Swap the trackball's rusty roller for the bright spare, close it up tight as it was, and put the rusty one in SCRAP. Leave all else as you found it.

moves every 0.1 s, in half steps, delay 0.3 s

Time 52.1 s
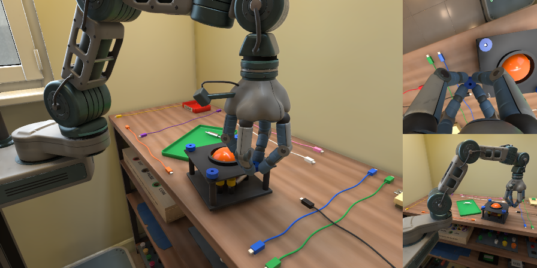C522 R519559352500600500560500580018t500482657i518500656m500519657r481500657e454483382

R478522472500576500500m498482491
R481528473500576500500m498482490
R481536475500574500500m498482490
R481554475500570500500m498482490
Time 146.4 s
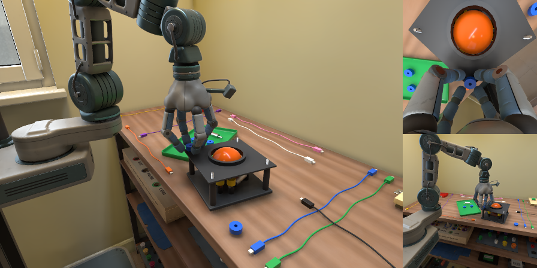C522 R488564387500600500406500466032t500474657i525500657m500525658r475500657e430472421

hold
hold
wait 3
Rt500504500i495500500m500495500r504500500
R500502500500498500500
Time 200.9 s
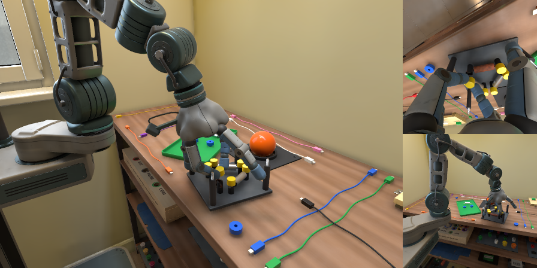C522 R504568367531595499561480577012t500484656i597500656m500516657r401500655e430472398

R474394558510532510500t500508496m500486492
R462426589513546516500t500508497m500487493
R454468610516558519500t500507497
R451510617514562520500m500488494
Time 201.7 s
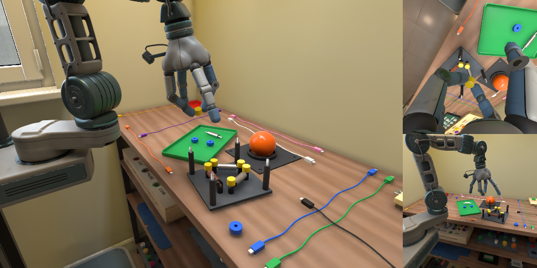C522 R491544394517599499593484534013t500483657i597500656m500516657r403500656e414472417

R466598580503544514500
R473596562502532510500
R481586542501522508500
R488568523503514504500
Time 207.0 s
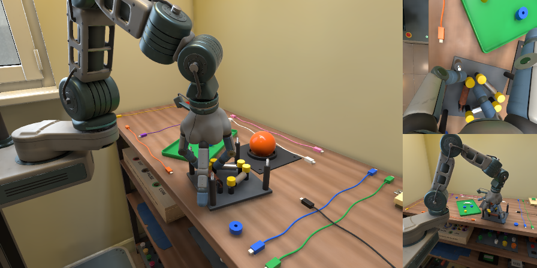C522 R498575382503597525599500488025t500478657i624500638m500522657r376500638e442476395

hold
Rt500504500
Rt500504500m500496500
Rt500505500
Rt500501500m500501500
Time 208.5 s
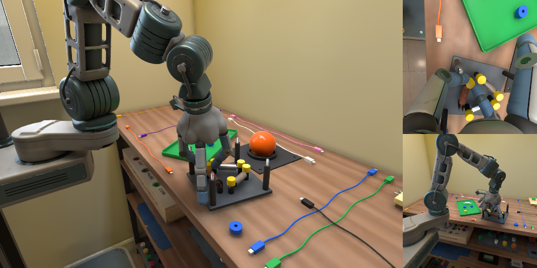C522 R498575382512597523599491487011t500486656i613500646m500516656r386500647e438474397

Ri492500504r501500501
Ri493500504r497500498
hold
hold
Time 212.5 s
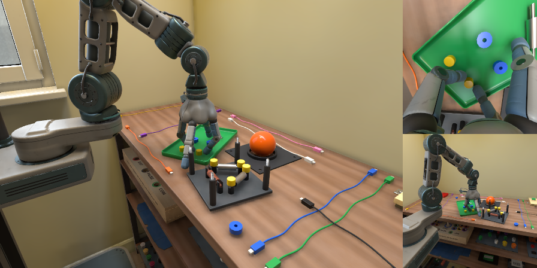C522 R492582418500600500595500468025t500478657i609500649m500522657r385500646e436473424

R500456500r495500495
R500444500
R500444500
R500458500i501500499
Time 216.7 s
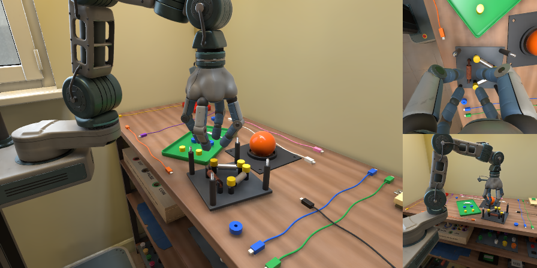C522 R501558377500600500592500461036t500474657i529500657m500529657r471500657e438473407

R500538500
R500530500
R500516500
hold
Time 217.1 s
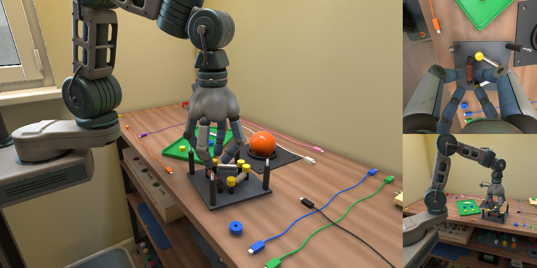C522 R501567374500600500592500460035t500473658i527500657m500527657r473500657e441475404

hold
hold
R500508500
R500518500
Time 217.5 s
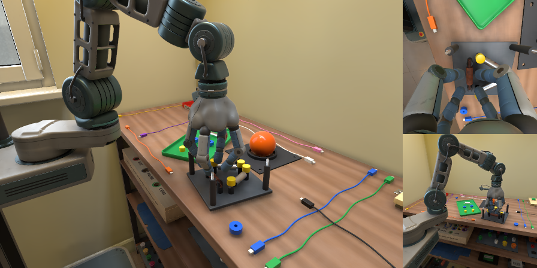C522 R501571374500600500592500460035t500473658i527500657m500527657r473500657e443475404

R500524500
R500528500
R498526500
R498520500
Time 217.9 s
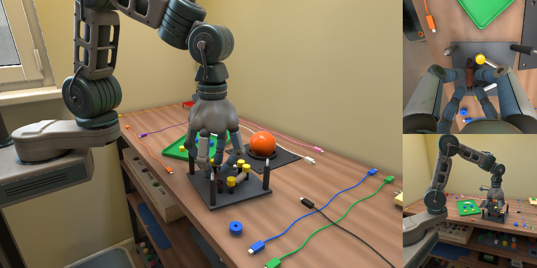C522 R501572374500600500592500460035t500473658i527500657m500527657r473500657e443476403

R500510500
R500504500
hold
hold
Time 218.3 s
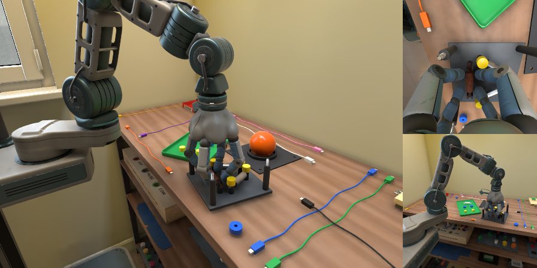C522 R501577374500600500592500460035t500473658i527500657m500527657r473500657e445476402

Rt500505500i496500500m500496500r504500500
hold
Rt500505500i496500500m500496500r505500500
Rt500505500i496500500m500496500r505500500
Rt500501500i498500500m500495500r505500500
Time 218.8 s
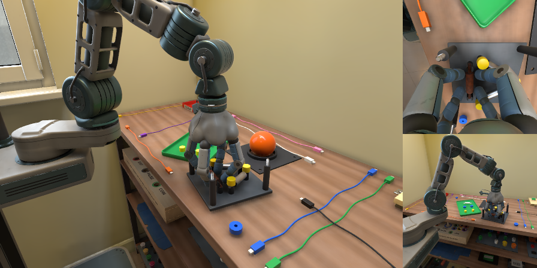C522 R501578374500600500592500460033t500474658i526500657m500526657r474500657e446477402

Rt500507497i490500496m500490496r509500496
Rt500519489i472500483m500472483r527500483
Rt500530480i458500468m500458467r541500468
R500498500t500531478i456500464m500456463r543500464
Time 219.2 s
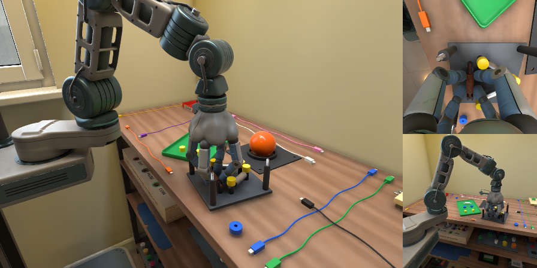C522 R501578374500600500592500460025t500478658i523500658m500523658r478500658e445477402

R500490500t500530480i457500466m500457465
R500482500t500529480r542500466
R500476500m500457465
R500474500
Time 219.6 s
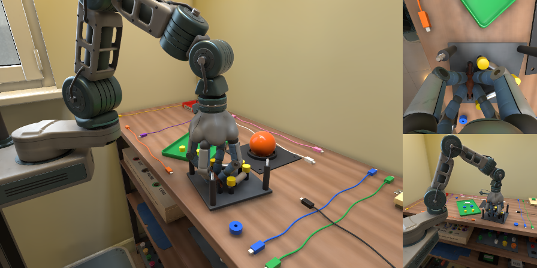C522 R501578374500600500592500460018t500482656i519500656m500519656r482500656e445477402

R501466504
R498458513
R497452539
R496450568
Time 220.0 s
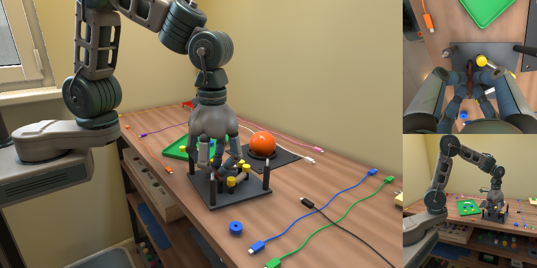C522 R501574374500600500592500460018t500482655i519500656m500519656r482500656e444476403

R494454597
R491464616
R489474626
R490482630
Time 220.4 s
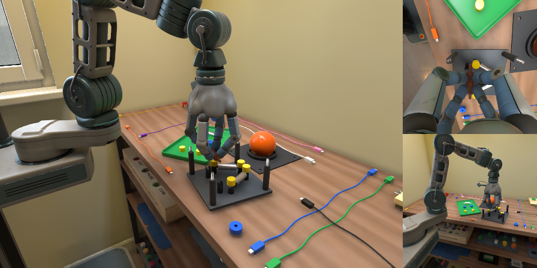C522 R501564382500600500592500460018t500482655i519500656m500519656r482500656e438474409

R490488630
R490492630
R490496630
R490498630
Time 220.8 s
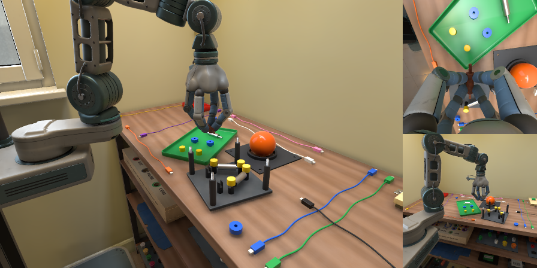C522 R499558408500600500592500460018t500482655i519500656m500519656r482500656e431472421

R492500630
R492502630
R490504630
R490506630t500528481m500457464
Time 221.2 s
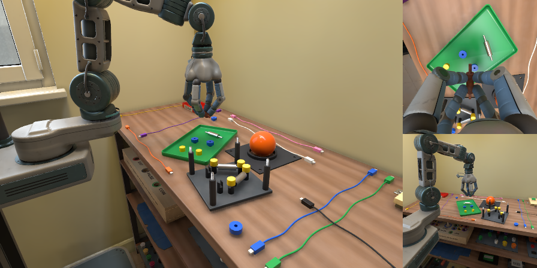C522 R497557436500600499592500460018t500482655i519500656m500519656r482500656e427472432

R490508630
R490508630
R489510628
R489512628
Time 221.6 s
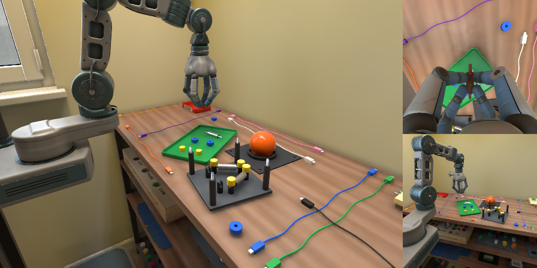C522 R495558463500600499592500460018t500482655i519500656m500519656r482500656e429473442

R491512628
R492514630502502500500
R492516630
R491516628
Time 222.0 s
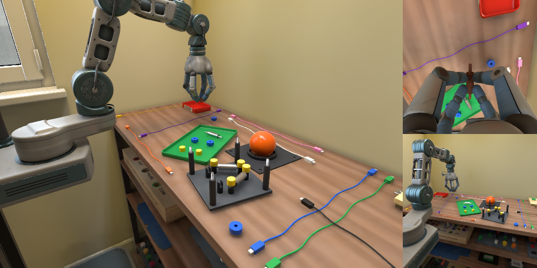C522 R493560491500600499592500460018t500482655i519500656m500519656r482500656e433477455

R491518624
R492520620
R493520603
R495518580
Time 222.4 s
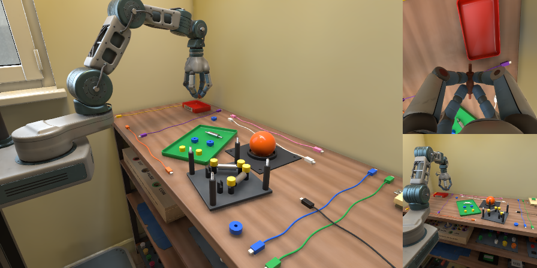C522 R491563518499600500591500459018t500482655i519500656m500519656r482500656e438486472

R497514551
R500510531
R502506512
R501502504
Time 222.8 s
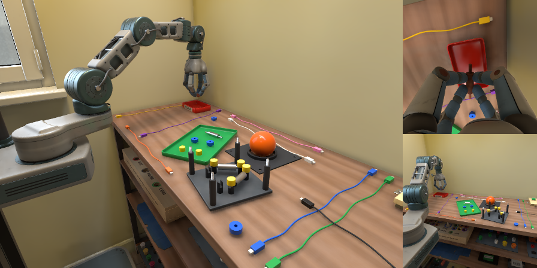C522 R489567540499600500591500459018t500482655i519500656m500519656r482500656e441500486

hold
hold
R501506494500494500500
R500516490500486500500t500528482i457500465m501457463
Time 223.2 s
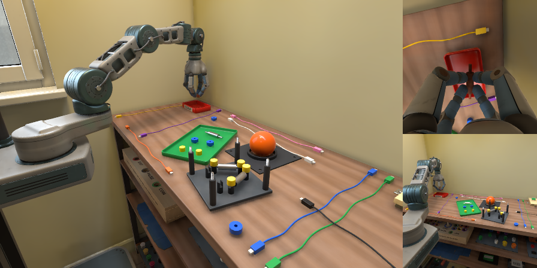C522 R488569545500600500591500459018t500482655i519500656m500519656r482500656e442505489

R497526484500478500500
R497534484500474500500
R498540488500480500500
R499542494
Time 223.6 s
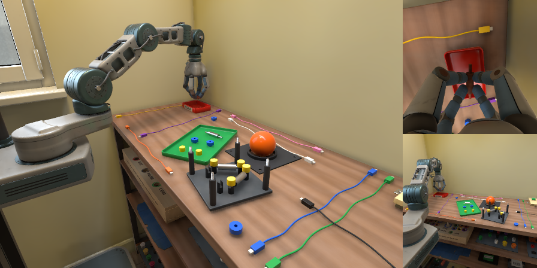C522 R488572543500600500594500465018t500482656i519500656m500519656r482500656e442503488

R500536498500498500500
R500526498
R500514500
hold
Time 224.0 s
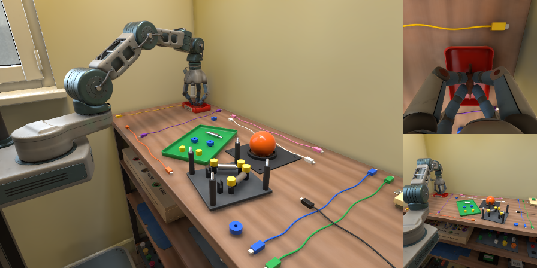C522 R488580541500600500597500476018t500482656i519500656m500519656r482500656e442502487

hold
hold
Rt500521488i466500476m501465475r533500477
Rt500508497i487500494m500487494r512500494
Rt500499500i501500500m500501500r499500500
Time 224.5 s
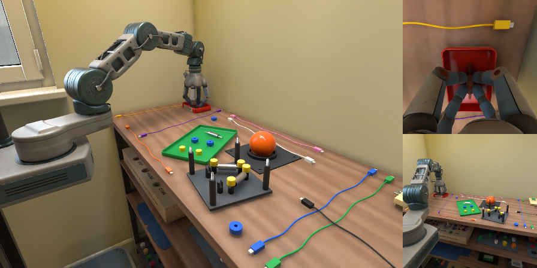C522 R488583541500600500597500476018t500482656i519500656m500519656r482500656e442503488

Rt500497500i503500500m500503500r497500500
R500500498t500496499i504500499m500504499r496500499
Rt500493500i506500500m500506500r494500500
Rt500493501i507500501m500506501r493500501
Ri504500501
R500498500t500498501m500502501r498500501
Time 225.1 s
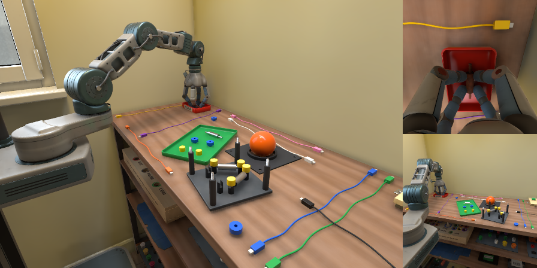C522 R488583541500600500597500476026t500478656i523500656m500523656r478500656e442502487

R500490500
R500480500
R500466498
R501456494i500500501
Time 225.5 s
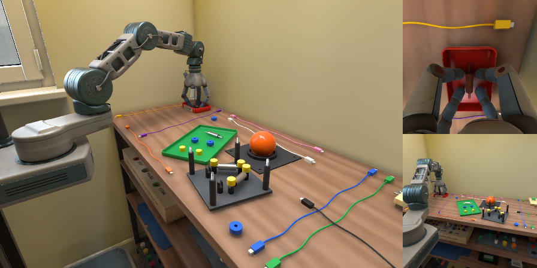C522 R488583541500600500597500476038t500471657i528500657m500528657r472500657e442502487

R505462473500498500500
R510476453500496500500
R510490455
R505498471500498500500
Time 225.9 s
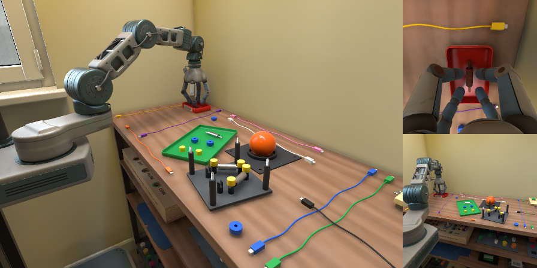C522 R488576541500600500597500476038t500471657i529500657m500529658r472500657e442500486

R502500487
hold
hold
hold
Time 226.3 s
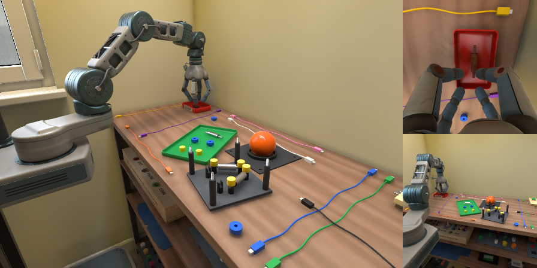C522 R490573533500600501598500478038t500471657i529500658m500529658r472500657e441494481

R502498489t500494500i506500500m500506500r493500500
R503496473498498500500t500482500i518500500m500518500r481500500
R511494449500496500500t500478500i522500500m500522500r477500500
R513494428500496500500r483500500
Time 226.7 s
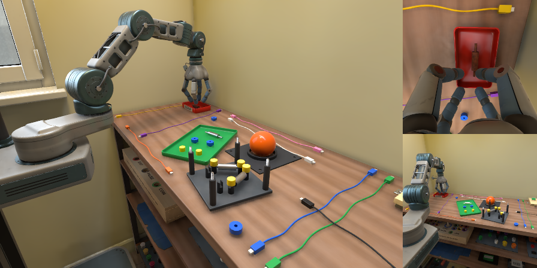C522 R490573532500600500598500479038t500471657i529500658m500529658r472500657e441494480

R519494407500494500500
R519494395500492500500
R522492388500492500500
R519492386498494500500
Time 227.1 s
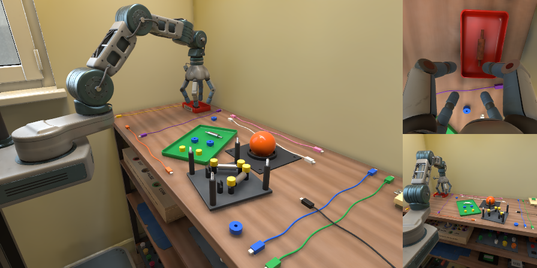C522 R491572522500600500598500481080t500450657i548500658m500548658r451500657e440489474

R522494388498494502500
R520494388498492502500
R522494388500492500500
R520494388500494500500
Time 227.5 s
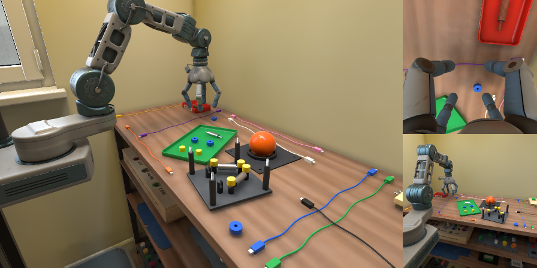C522 R496571499501600500599499486085t500448657i552500658m500552658r448500657e439481460

R520496388498494500500
R522496390498494500500
R520496403498494500500
R517498415500494500500
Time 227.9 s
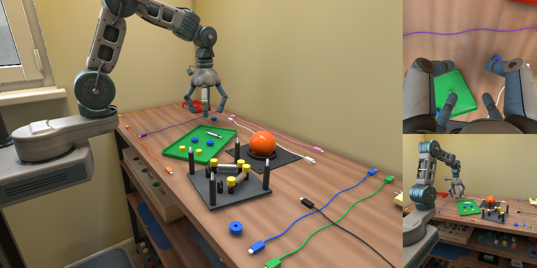C522 R500570476500600501600500492085t500448657i552500658m500552658r448500657e439477448

R509500441
R506500464498498500500
R503500485
hold
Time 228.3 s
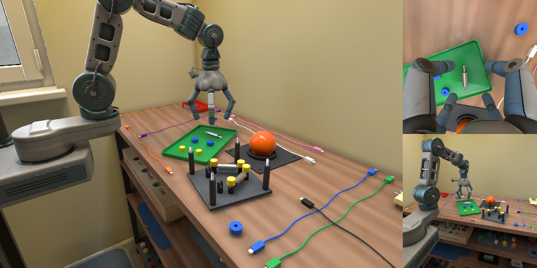C522 R504569455500600500600500496085t500448657i552500658m500552658r448500657e440475438

hold
hold
R500508500t500506500i493500500m500494500r506500500
R500518500500502500500t500512500i487500500m500488500r512500500
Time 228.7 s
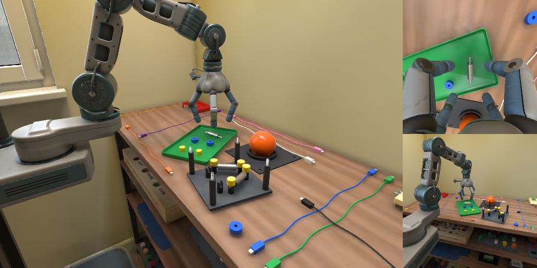C522 R505569450500600500600500498085t500448657i552500658m500552658r448500657e440475436

R500534500t500512500i487500500m500488500r512500500
R500544500500502500500t500512500i487500500m500487500r512500500
R500546498500502500500t500512500i488500500m500487500r512500500
R498540498t500505500i494500500m500494500r510500500
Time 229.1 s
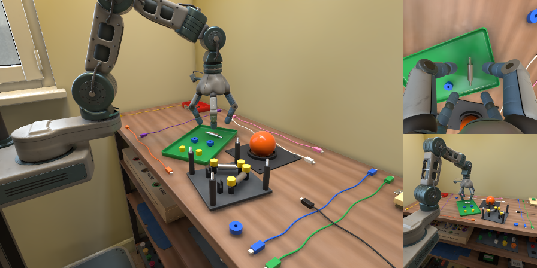C522 R505572450500600500600500497069t500456657i543500658m500544658r456500658e441476436

R500530500t500505500i495500500m500494500r505500500
R500520500t500504499i493500498m500494498r504500498
R500512500t500513495i479500491m500480492r518500492
Rt500505498i491500496m500491497r509500497
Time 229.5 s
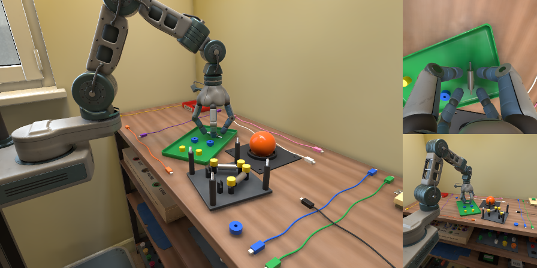C522 R505581450500600500600500496046t500468657i532500658m500532658r469500658e445477437

Rt500510496i484500493m500484493r517500493
Rt500494503i511500504m500510504r491500504
Rt500492504i514500505m500513505r489500505
Rt500498502i502500502m500501502r499500502
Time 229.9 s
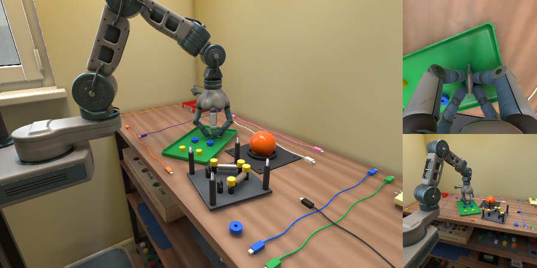C522 R505583450500600500600500496025t500476655i519500654m500520654r478500654e446478437

R500500500t500517492i475500487m500474487r525500487
Rt500529483i456500471m500456471r543500471
Rt500528482i459500469m500459468r541500469
R500500500t500522486i465500473m500464472r537500472
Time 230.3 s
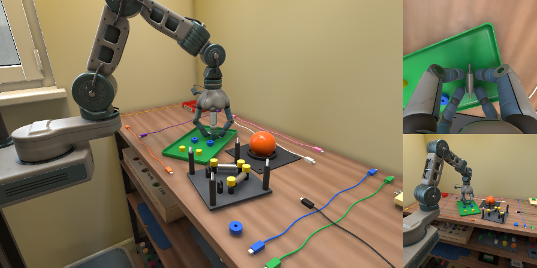C522 R505583450500600500600500496032t500474657i525500656m500525657r475500657e446478437

R500490500
R500480500i465500472
R500472500m500464471r537500471
R500472500
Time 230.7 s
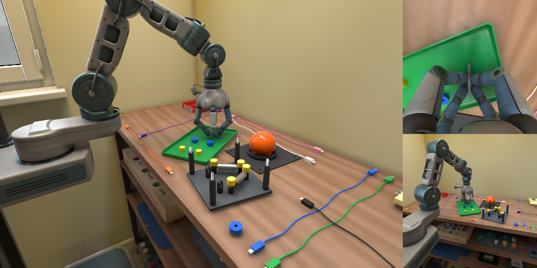C522 R505582450500600500600500496015t500482653i515500653m500516653r483500653e446478437

R500482500
R500492500
hold
hold
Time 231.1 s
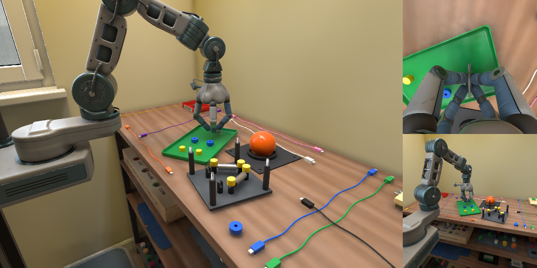C522 R505577450500600500600500496015t500482653i515500653m500516653r483500653e443477436

R500492492500502500500
R500484480500504500500
R498478456500506500500
R497474431500510500500
R498470411500514500500
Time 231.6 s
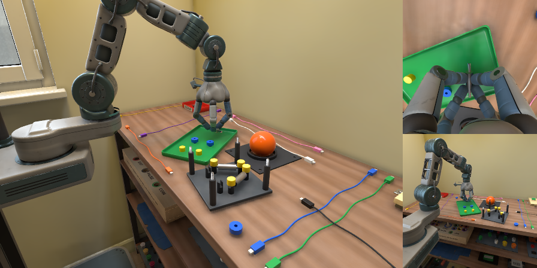C522 R505576449500600500600500495015t500482653i515500653m500516653r483500653e443476436

R495470397500514500500
R494472391500516502500
R495476389500516502500
R497480389500516500500
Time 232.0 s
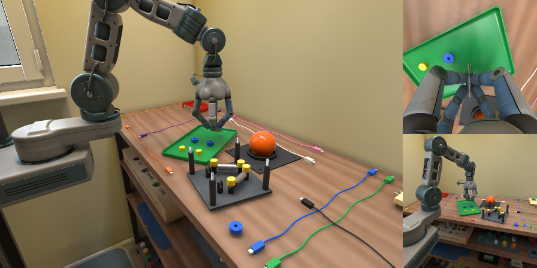C522 R504571436500600500599500488015t500482653i515500653m500516653r483500653e439474430

R495482387500516500500
R495484387500516500500
R495490387498516500500
R495498389498516500500
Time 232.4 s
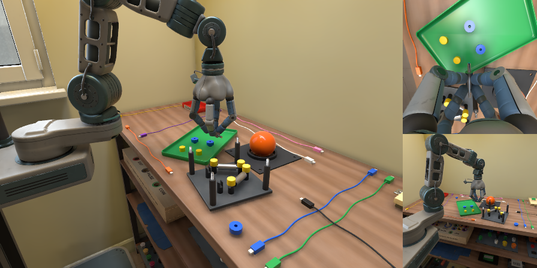C522 R503566413500600500597500477015t500482653i515500653m500516653r483500653e437473420

R496506393500516500500
R496522411500514500500
R498534435498510500500
R500536467
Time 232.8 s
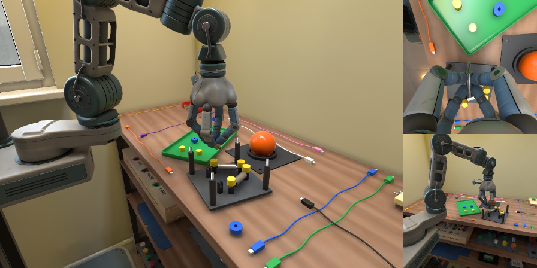C522 R502564389500600500594500466015t500482653i515500653m500516653r483500653e438473411

R500528490t500521487m499464470
R498516500
hold
hold
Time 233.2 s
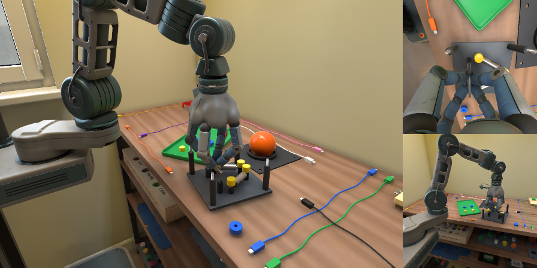C522 R502570374500600500591500459015t500482653i515500653m500516653r483500653e442475403

Rm499464470
R500500500m499464470
R500506500m499464470r537500470
R500514500m499464470
R500518500m499464470
